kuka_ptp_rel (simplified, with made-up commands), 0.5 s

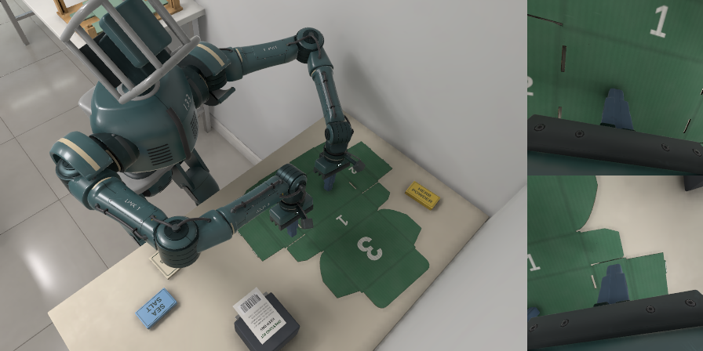R joints 95 3 -97 81 85 -86 94, 482 41 76, 17 -8 -98, -29 -96 3, 0. L joints 97 60 -111 103 93 -61 24, 474 270 16, 13 -18 -97, -31 -94 13, 0. Torso joints 362. Base. Camera 683 -414 1046, -32 47 -82, 81 59 3

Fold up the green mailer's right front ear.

R: PTP_REL {A1 -1.61, A2 0.52, A3 -1.36, A4 20.65, A5 -2.51, A6 -2.26, A7 20.42}
R: GRIP(0.3)
L: PTP_REL {A1 -0.70, A2 -0.22, A3 -0.27, A4 -0.28, A5 -0.45, A6 0.81, A7 0.04}
L: GRIP(0.3)
SET_torso({t1 6.4})
